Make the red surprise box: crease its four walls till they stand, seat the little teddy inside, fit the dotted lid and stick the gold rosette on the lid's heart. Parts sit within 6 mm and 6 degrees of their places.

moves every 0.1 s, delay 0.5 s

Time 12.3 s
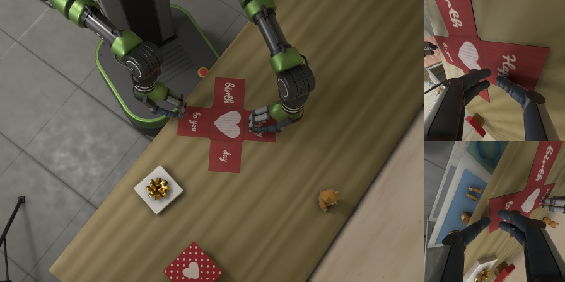C576 R475814351555579474583445508014t500484646i512515646m488515646e394753423 L534816340442579483581555478008t500511643i512485646m488485646e519745431

R501500500 Lt500514505
Lt500515505
Lt500516505
Lt500517505
hold
Lt500518505
Lt500519505
R501501500 Lt500520505
R502504499
R504505499 Lt500521505
R506504499 Lt500522505
R507502500 Lt500522505
R508501500 Lt500522505
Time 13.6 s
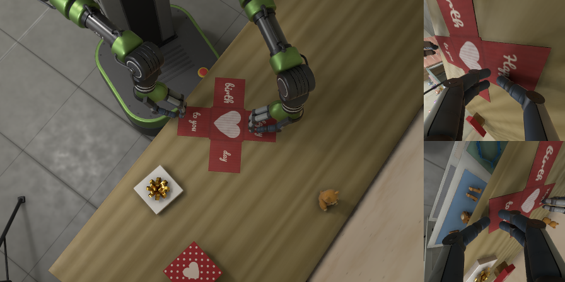C576 R475814351555579474583445508014t500484646i512515646m488515646e394753423 L534815340441579483581555478010t500512644i512485646m488485646e519745431

R507500500t500497501 Lt500523505
R506497500
R506495499 Lt500524505
R506492499
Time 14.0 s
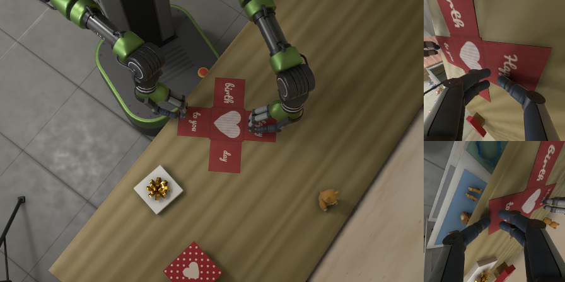C576 R476815351555579474583445508012t500486645i512515646m488515646e395753422 L534815340441579483581555478011t500513645i512485646m488485646e519745431

R506488499 L500506501t500524505
R507483499t500503499
R510477499t500505499 Lt500525505
R514471498500500501500t500507498
